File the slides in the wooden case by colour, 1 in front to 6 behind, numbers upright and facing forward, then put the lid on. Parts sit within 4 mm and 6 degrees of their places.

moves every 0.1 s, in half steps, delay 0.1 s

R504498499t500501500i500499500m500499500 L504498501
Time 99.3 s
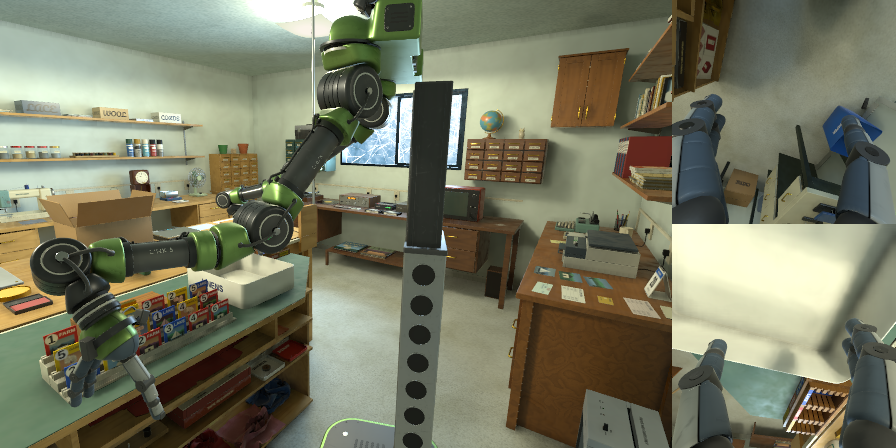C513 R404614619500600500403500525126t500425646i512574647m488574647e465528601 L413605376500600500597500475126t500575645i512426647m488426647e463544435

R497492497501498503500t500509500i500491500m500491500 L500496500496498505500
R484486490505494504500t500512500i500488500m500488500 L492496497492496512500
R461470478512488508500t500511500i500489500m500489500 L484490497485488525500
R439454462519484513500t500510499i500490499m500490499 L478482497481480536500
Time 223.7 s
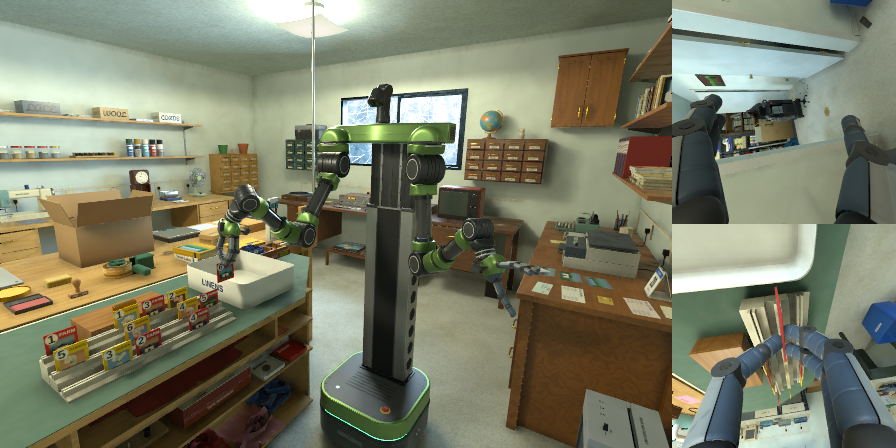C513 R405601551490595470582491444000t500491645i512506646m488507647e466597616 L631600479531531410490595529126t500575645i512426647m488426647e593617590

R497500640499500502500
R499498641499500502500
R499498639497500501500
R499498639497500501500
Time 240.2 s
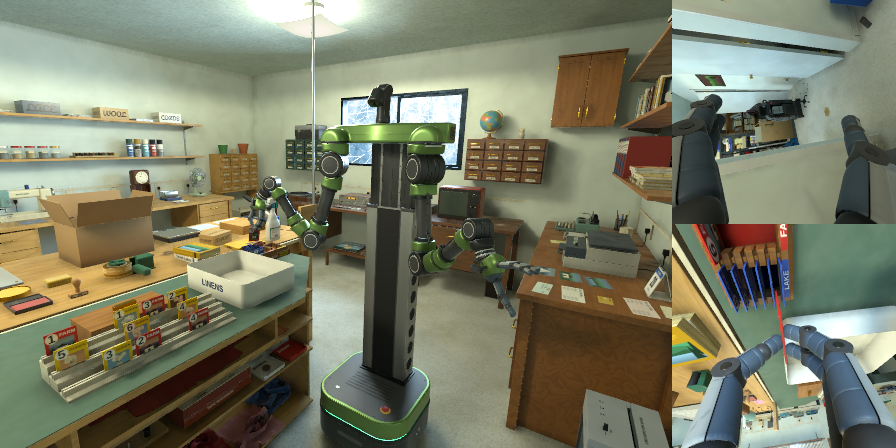C513 R403602685488593466583491445000t500492645i512507646m488507646e477614673 L631600479531531410490595529126t500575645i512426647m488426647e593617589

R510508632499500502500
R508534615499500502500
R506558589499500502500
R502568551
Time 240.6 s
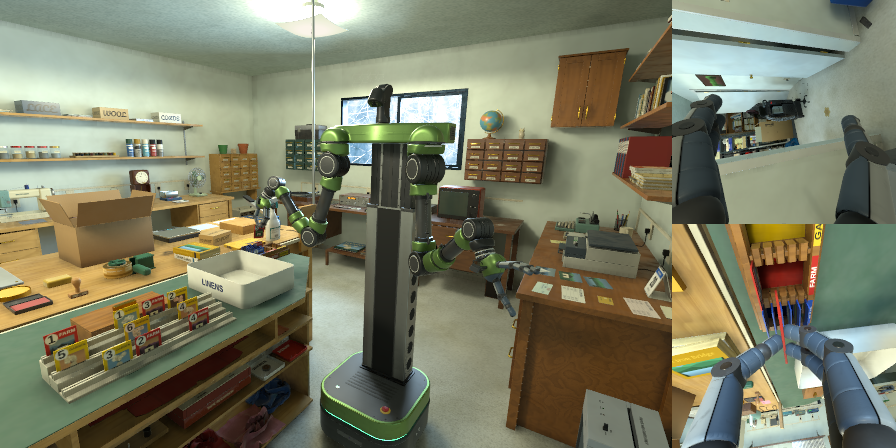C513 R404607705487593465583491445000t500492645i512507646m488507646e477613680 L631600479531531410490595529126t500575645i512426647m488426647e593617589

R501558522
R499538502
R499520496
R499508497
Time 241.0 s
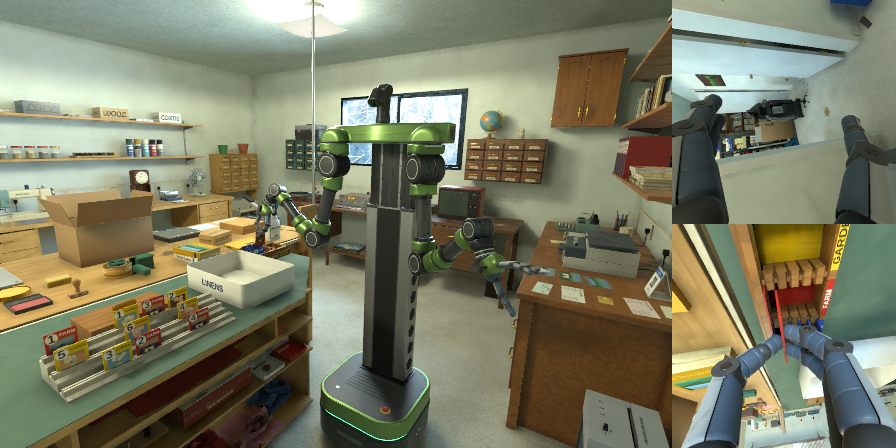C513 R404615708487593465583491445000t500492645i512507646m488507646e481614678 L631600479531531410490595529126t500575645i512426647m488426647e593617589

hold
hold
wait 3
R503498499
R503498497
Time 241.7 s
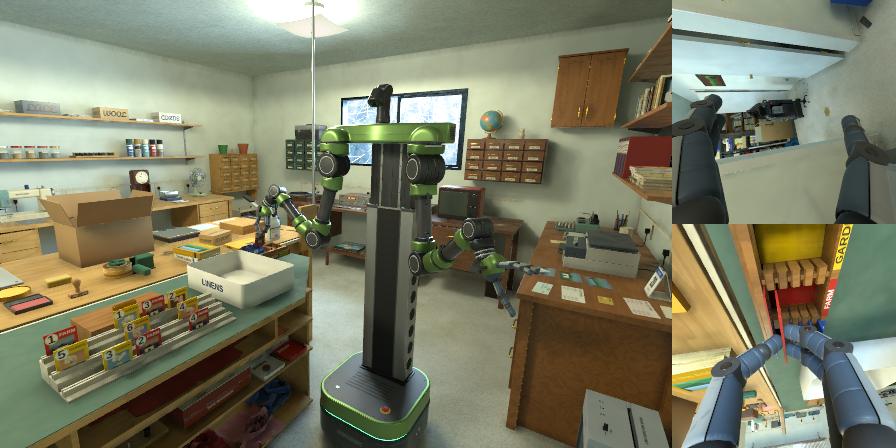C513 R403615707487593465583491445000t500492645i512507646m488507646e481614677 L631600479531531410490595529126t500575645i512426647m488426647e593617589

hold
hold
hold
R501508498500502500500
R501514496499502497500
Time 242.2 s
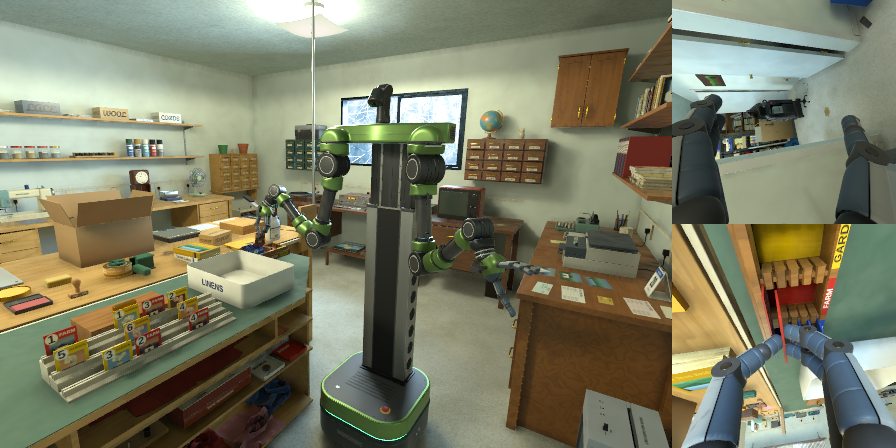C513 R404615707487593465583491445000t500492645i512507646m488507646e482614677 L631600479531531410490595529126t500575645i512426647m488426647e593617589

R501520496
R502520501
R505516504
R506512506
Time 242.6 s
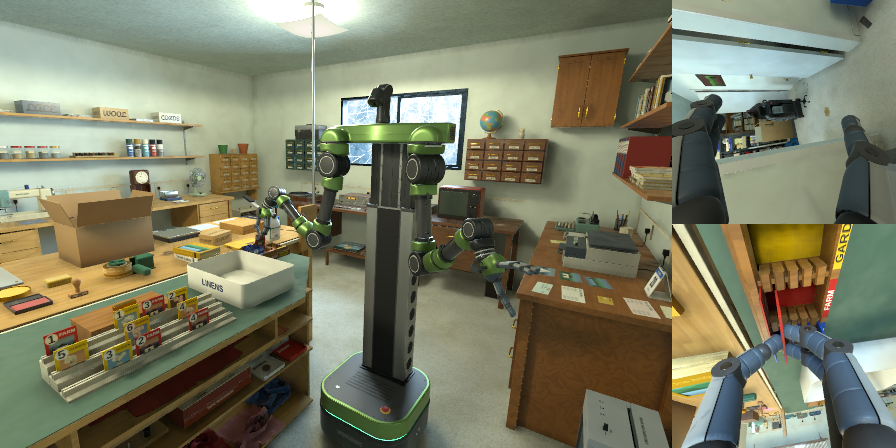C513 R404619706487593465582490444000t500492645i512507646m488507646e483615676 L631600479531531410490595529126t500575645i512426647m488426647e593617589

R504510506503500499500t500507497m500493497
R501512503505500497500
R499516497510500495500
R499522491513500494500
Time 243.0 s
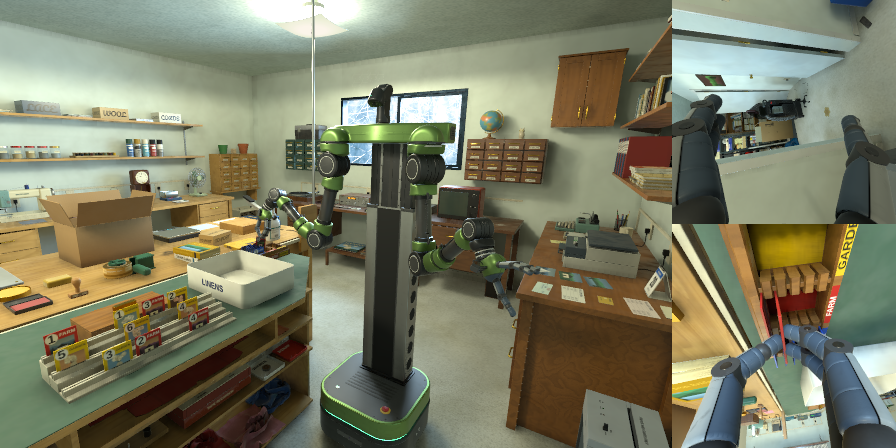C513 R404621707488594467582490444000t500491645i512507646m488507646e484615675 L631600479531531410490595529126t500575645i512426647m488426647e593617589

R498524489515502494500
R496524488516502495500
R497520490514500496500
R498516493510500495500
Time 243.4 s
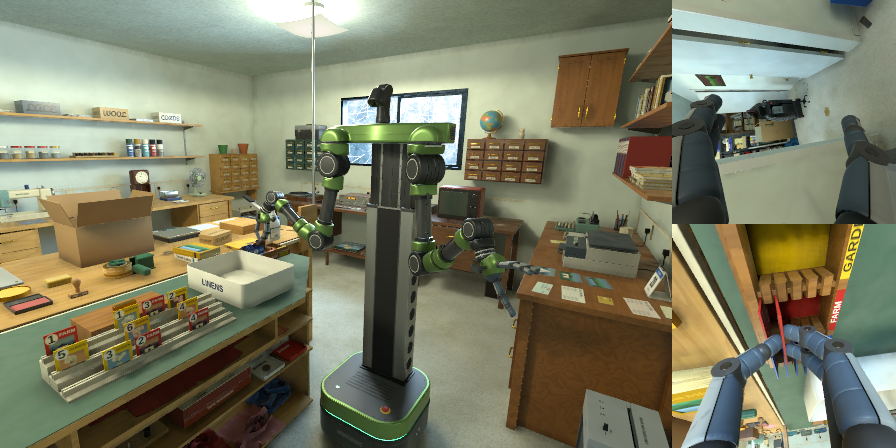C513 R403625705491596475582493443000t500491645i512506646m488507646e486616672 L631600479531531410490595529126t500575645i512426647m488426647e593617589

R499510497
hold
hold
hold
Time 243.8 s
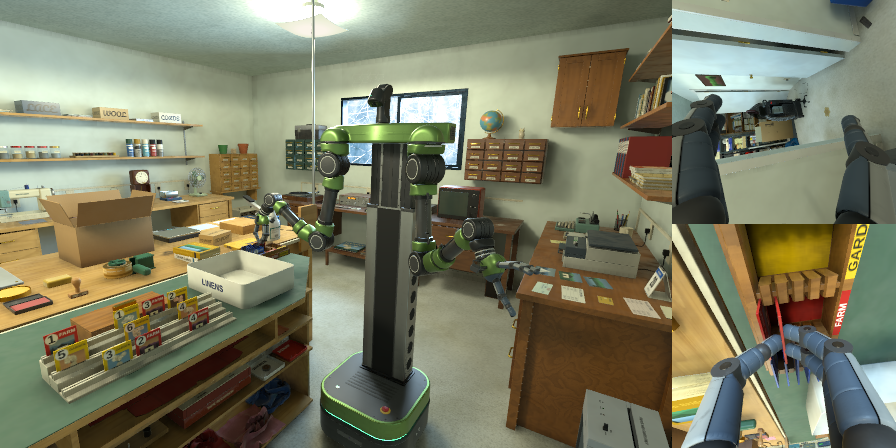C513 R403627705493597478582493443000t500491645i512506646m488507646e486616671 L631600479531531410490595529126t500575645i512426647m488426647e593617589

hold
Rt500504499i500497499m500496499
R502496501t500501500i500499500m500499500
Rt500498500i500502500m500502500
R502492501t500500499i500500499m500500499
R502478501t500499499i500501499m500501499
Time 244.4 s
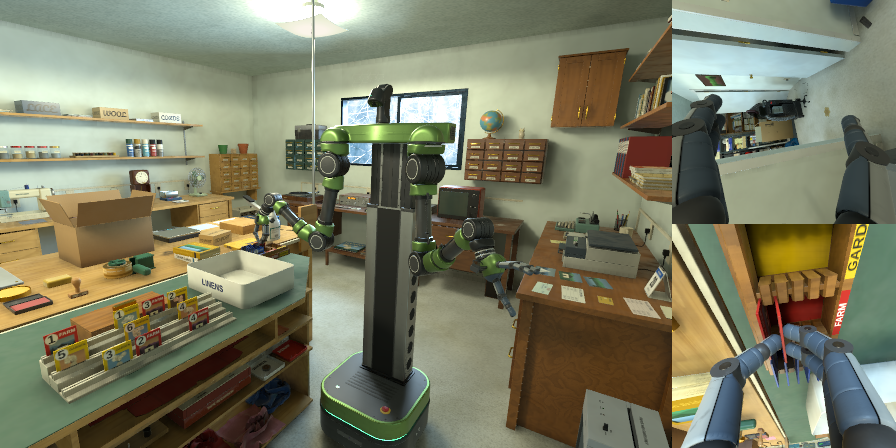C513 R403626705493597478582493443002t500489645i512507646m488508646e486616672 L631600479531531410490595529126t500575645i512426647m488426647e593617589

R501462496t500498500i500503500m500503500
R499444472t500495500i500505500m500505500
R496436442t500496500i500505500
R496450406497500501500t500498500i500505500
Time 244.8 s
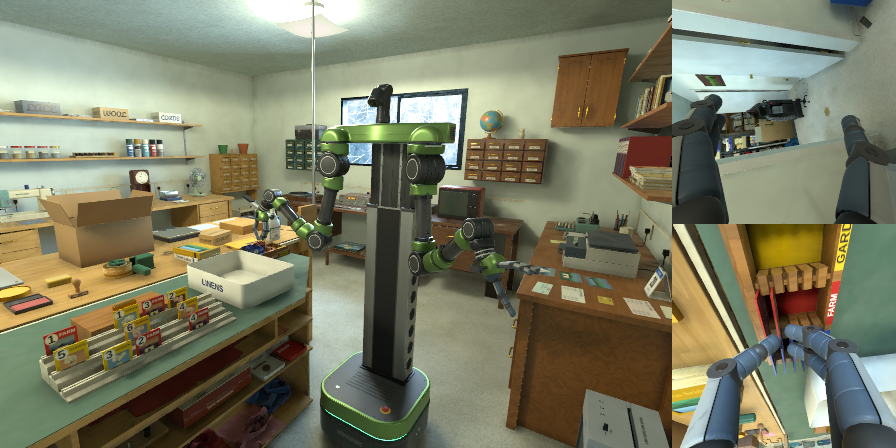C513 R403619700493597478582493443009t500486645i512511646m488512646e483615672 L631600479531531410490595529126t500575645i512426647m488426647e593617589

R495472382t500499500
R496492370496500501500m500502501
R497496366
R497498366495500503500
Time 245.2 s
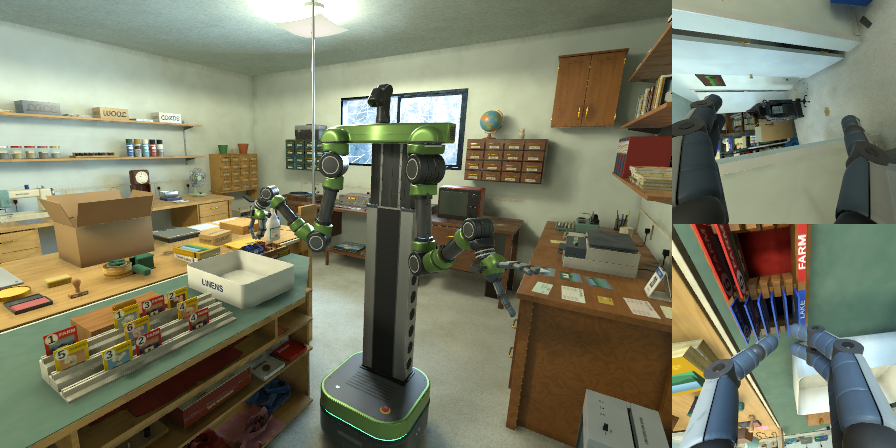C513 R402615676492597477582493443013t500485645i512514646m488514647e484616667 L631600479531531410490595529126t500575645i512426647m488426647e593617589

R494498367
R494498367495500503500
R494498367
R494498367495500503500
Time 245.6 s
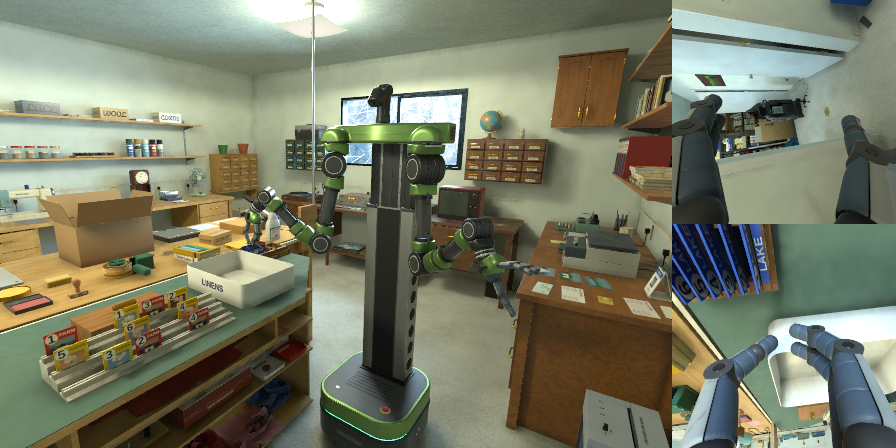C513 R401615652491597475582493443013t500485645i512514646m488514647e485616663 L631600479531531410490595529126t500575645i512426647m488426647e593617589

R494498367
R494498367
R495498365496500501500
R495498365495500503500
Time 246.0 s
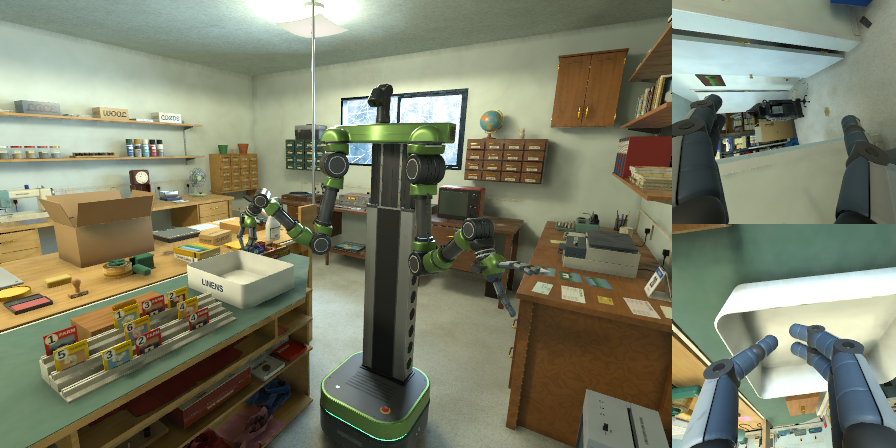C513 R400615632490596474582493443013t500485645i512514646m488514647e482615657 L631600479531531410490595529126t500575645i512426647m488426647e593617589

R494498367
R494496367495500503500
R494496367
R494498367496500501500
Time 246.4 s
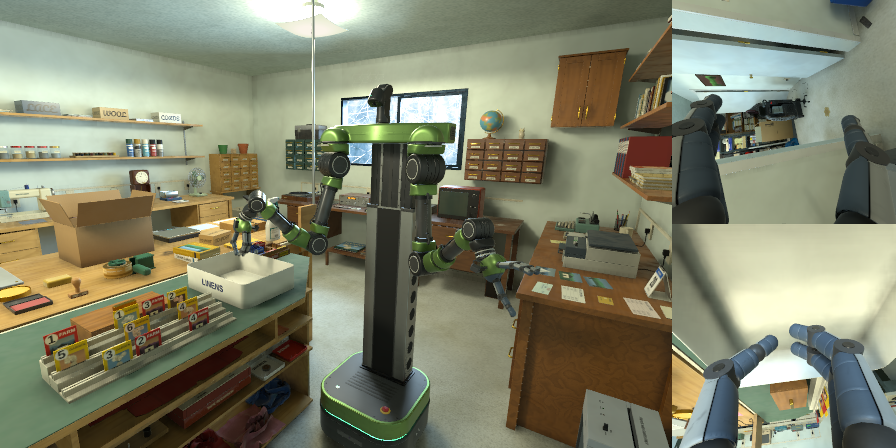C513 R399615608489595472582493443013t500485645i512514646m488514647e477613649 L631600479531531410490595529126t500575645i512426647m488426647e593617589

R494498367496500501500
R494498367
R494496367495500503500
R494496367
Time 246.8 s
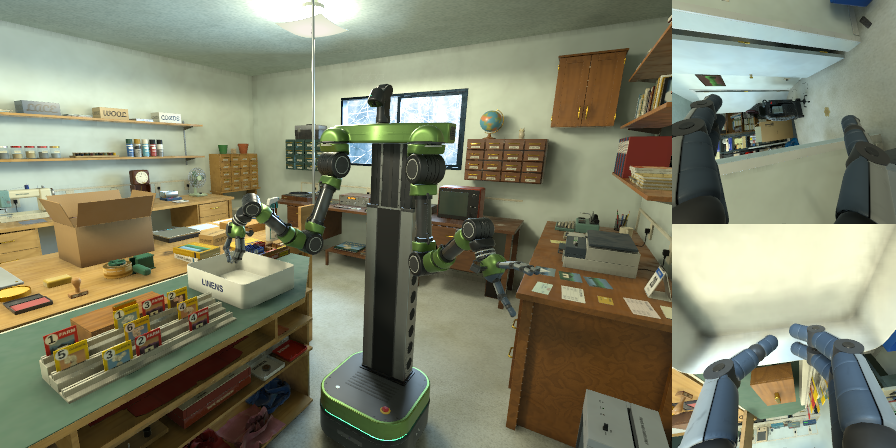C513 R398614584489595470582492443013t500485645i512514646m488514647e472609638 L631600479531531410490595529126t500575645i512426647m488426647e593617590

R494496367
R494498367497500503500
R494498367495500503500
R494498367
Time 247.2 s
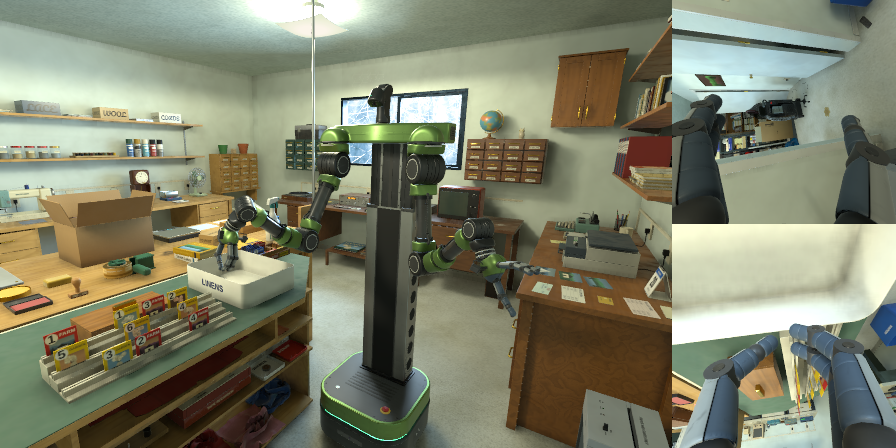C513 R397614558487594469582492443013t500485645i512514646m488514647e468602625 L631600479531531410490595529126t500575645i512426647m488426647e593617590

R494496367495500503500
R494496367
R496496368495500503500
R494496367
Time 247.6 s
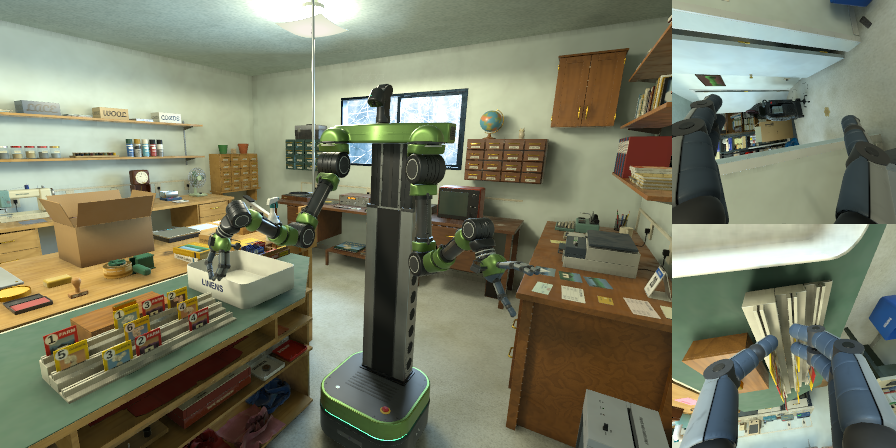C513 R396614537486594467582492443013t500485645i512514646m488514647e464592611 L631600479531531410490595529126t500575645i512426647m488426647e593617590

R494496369495500503500
R494498369
R495504378495500503500
R497520410
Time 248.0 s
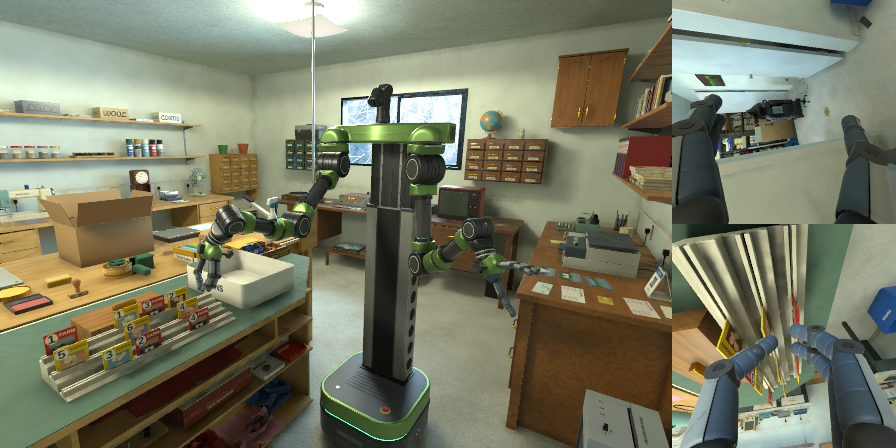C513 R395614513486593466582492443013t500485645i512514646m488514647e461576596 L631600479531531410490595529126t500575645i512426647m488426647e593617590

R498534449
R498534482
R499524497
hold
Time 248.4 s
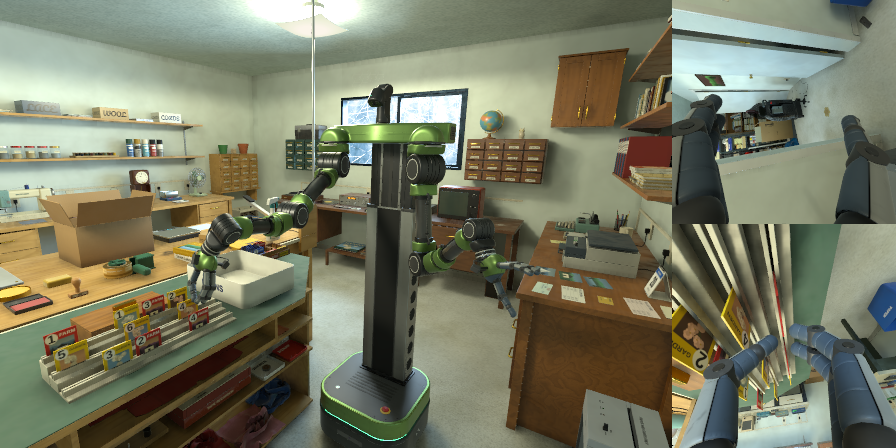C513 R395620506485592465582491443013t500485645i512514646m488514647e460568592 L631600479531531410490595529126t500575645i512426647m488426647e593617590

hold
hold
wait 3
R498498506
hold
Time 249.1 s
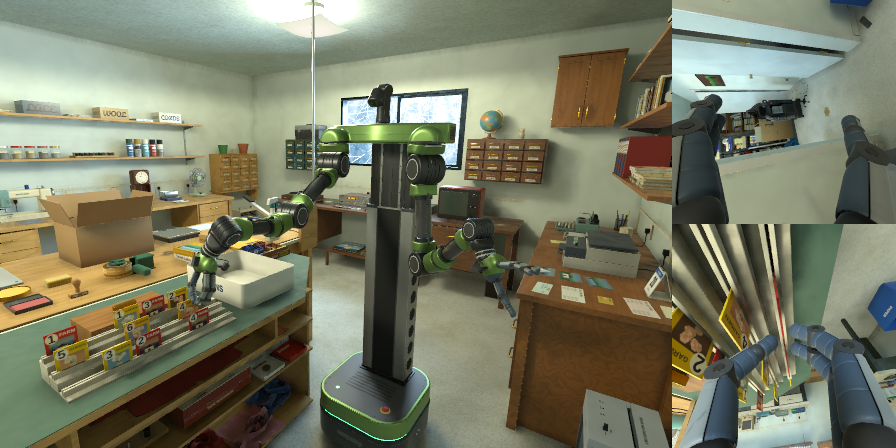C513 R395620506485592464582491443013t500485645i512514646m488514647e460569592 L631600479531531410490595529126t500575645i512426647m488426647e593617590

R498498506
hold
R501498504
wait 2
R501510503
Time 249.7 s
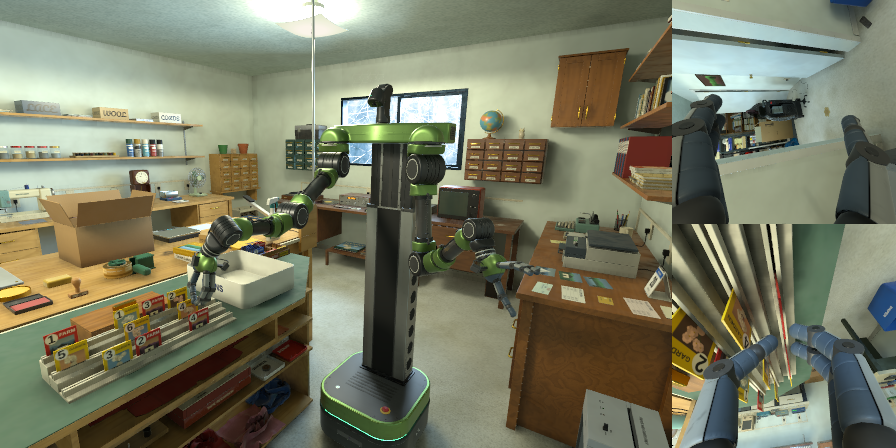C513 R395620507485592464582491443013t500485645i512514646m488514647e460569592 L631600479531531410490595529126t500575645i512426647m488426647e593617590

R501524503500498500500
R503538503
R501542503t500503501i500497501m500496500
R501536503t500504500i500496500m500495500
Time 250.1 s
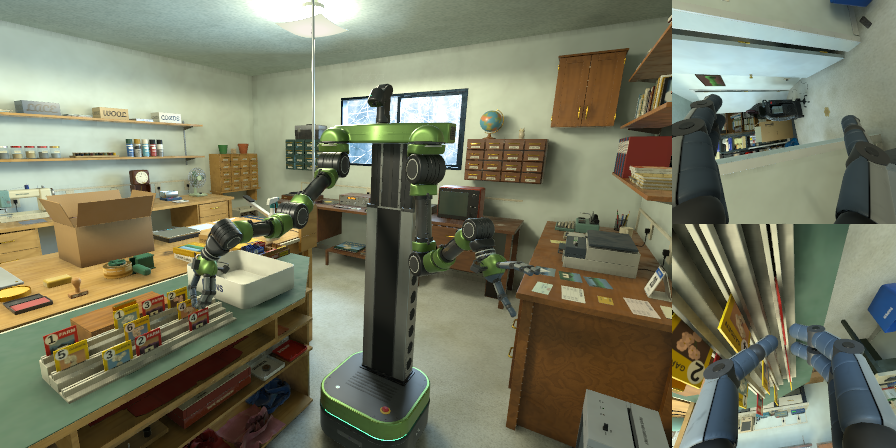C513 R395625507485592465582491444013t500485645i512514646m488514647e460569592 L631600479531531410490595529126t500575645i512426647m488426647e593617590

R501526503t500504500i500495500m500495500
Rt500505500i500494500m500494500
Rt500505500i500495500m500495500
Ri500495500m500495500
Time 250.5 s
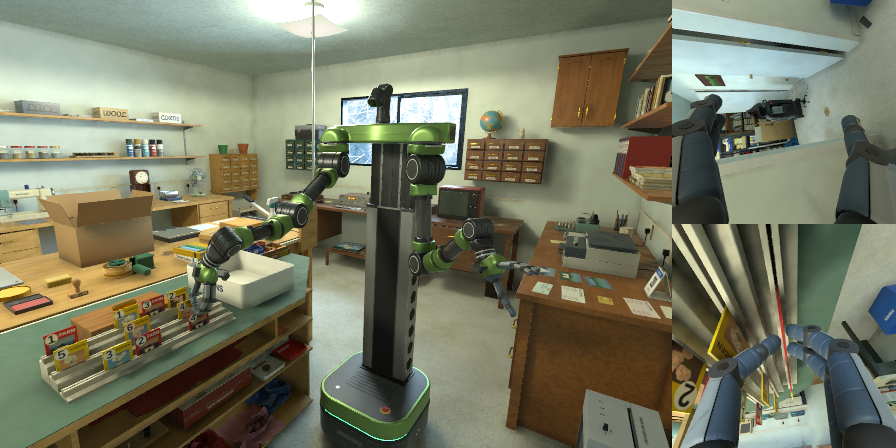C513 R395629506485592465582491444003t500490645i512509647m488509647e460569592 L631600479531531410490595529126t500575645i512426647m488426647e593617590

Rt500501499i500499499m500498499
Rt500504497i500497498m500495497
R501496504t500508496i500494497m500493496
R499482502t500510495
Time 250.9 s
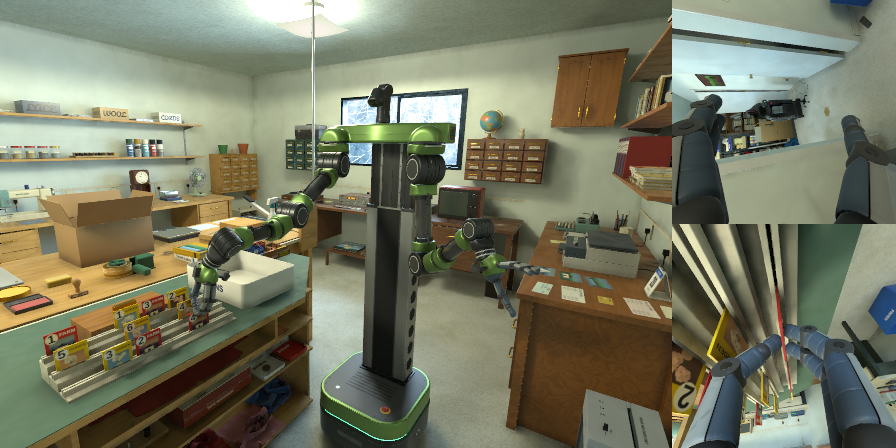C513 R395629507485592465582491444000t500491645i512507646m488507646e460569592 L631600479531531410490595529126t500575645i512426647m488426647e593617590

R501460503t500509496m500493497
R501424503
R502394507
R501378522t500508497i500494497
